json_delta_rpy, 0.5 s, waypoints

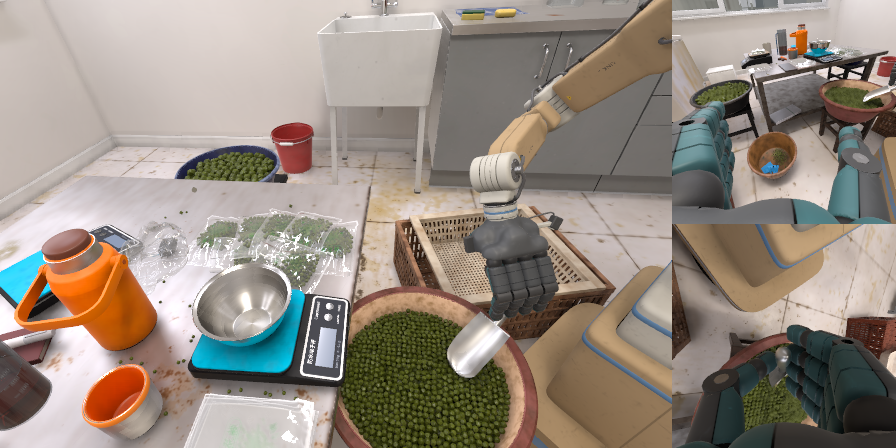R 271 -278 536, 13 46 -88, 47 75 47, 11, tips 0 -23 179, 43 14 183, 14 14 183, -14 14 183, -43 14 183. L 625 355 680, 42 -86 -28, -91 -42 -8, 156, tips 0 97 180, 43 -93 183, 14 -93 183, -14 -93 183, -43 -93 183. Camera 788 -114 1096, -43 -66 -61, -81 58 -6

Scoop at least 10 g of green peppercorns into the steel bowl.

{"right": {"position": {"x": 13.1, "y": 1.1, "z": -5.9}, "rotation": {"roll": 0.2, "pitch": -2.3, "yaw": -1.8}, "grip": 0.00, "thumb": {"thumb_x": 0.0, "thumb_y": 22.1, "thumb_z": -9.0}, "index": {"index_x": 0.0, "index_y": -11.5, "index_z": -4.3}, "middle": {"middle_x": 0.0, "middle_y": -12.3, "middle_z": -5.3}, "ring": {"ring_x": 0.0, "ring_y": -13.8, "ring_z": -6.8}, "little": {"little_x": 0.0, "little_y": -11.4, "little_z": -4.3}}, "left": {"rotation": {"roll": 0.0, "pitch": -0.1, "yaw": 0.0}}}
